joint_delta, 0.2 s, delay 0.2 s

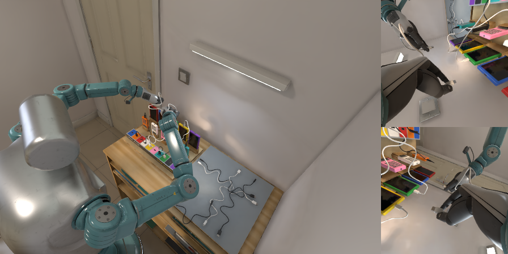R joints 76 19 -60 91 39 -47 -45, 654 12 1122, 91 0 -42, -1 100 0, 3, tips 15 34 124, 16 59 125, 6 45 63. L joints 89 43 -81 83 84 -27 -68, 696 167 1096, 86 2 -51, -4 100 -3, 0, tips 16 -35 124, 17 -56 125, 6 -45 63. Torso joints 318. Base. Camera 30 -517 1843, 58 39 -71, 63 -77 9

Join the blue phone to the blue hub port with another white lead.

R390501492501336606518497t504524490i505478490m500500500 L420470482447375618597499t502475490i505526487m500500500 B500500500
